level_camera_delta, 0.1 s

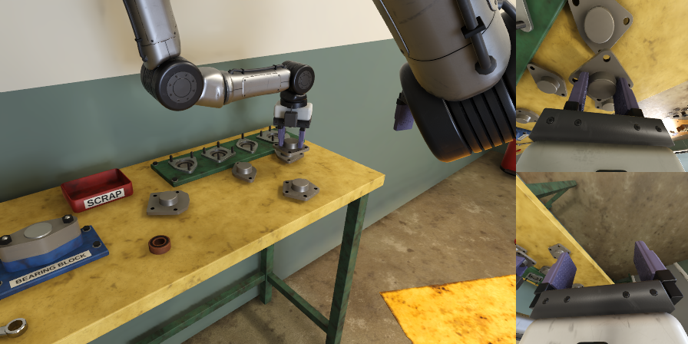R 306 242 611, 0 100 0, 34 0 -94, 94. L 98 387 906, 1 100 0, 97 -1 -23, 42. Base. Camera 1323, 1 47 88, 100 -2 0

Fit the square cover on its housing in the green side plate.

R500500500500500500500 L445499514500491501488 B500500500
